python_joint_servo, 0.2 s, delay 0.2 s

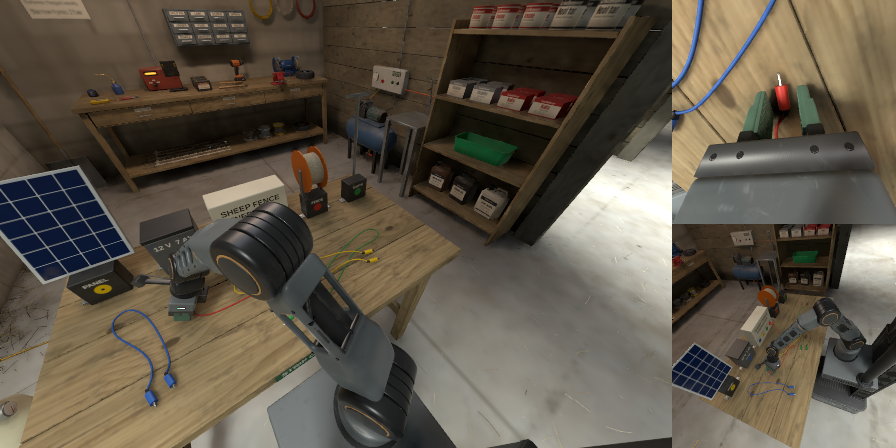R joints -29 30 102 31 33 -65, 490 302 19, 14 40 -90, 94 -33 -1, 32. Torso joints 386. Base. Camera 10 121 601, 63 -41 -66, -55 -84 0
arm.servo_j([-0.510, 0.518, 1.773, 0.545, 0.583, -1.141])
arm.gripper.move(0.032)
torso.move(0.386)
base.move(0.000, 0.000, 0.000)

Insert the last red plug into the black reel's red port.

arm.servo_j([-0.511, 0.519, 1.775, 0.546, 0.579, -1.143])
arm.gripper.move(0.024)
